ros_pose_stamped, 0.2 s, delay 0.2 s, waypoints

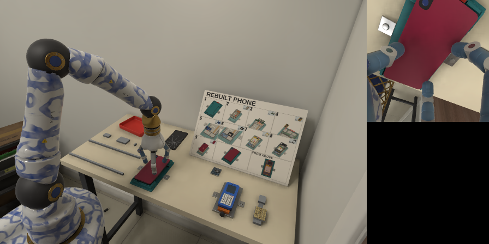R 382 -190 875, 0 -1 -100, -16 -99 1, 69, tips 0 -42 147, 36 22 147, -37 21 147. Base. Camera -260 -488 1479, 83 24 -51, 28 -96 2
pose: {position: {x: 0.3822, y: -0.1896, z: 0.8745}, orientation: {x: 0.997, y: -0.078, z: -0.001, w: 0.006}}
gripper: {position: 0.0686}
thumb: {thumb_x: 0.0000, thumb_y: -0.0420, thumb_z: 0.1468}
index: {index_x: 0.0362, index_y: 0.0216, index_z: 0.1472}
middle: {middle_x: -0.0371, middle_y: 0.0214, middle_z: 0.1470}
base: {forward: 0.0000, left: 0.0000, turn_left: 0.000}

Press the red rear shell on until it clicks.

pose: {position: {x: 0.3821, y: -0.1893, z: 0.9008}, orientation: {x: 0.996, y: -0.078, z: 0.042, w: 0.025}}
gripper: {position: 0.0882}
thumb: {thumb_x: 0.0000, thumb_y: -0.0540, thumb_z: 0.1468}
index: {index_x: 0.0472, index_y: 0.0266, index_z: 0.1472}
middle: {middle_x: -0.0471, middle_y: 0.0274, middle_z: 0.1470}
base: {forward: 0.0001, left: 0.0004, turn_left: 0.000}
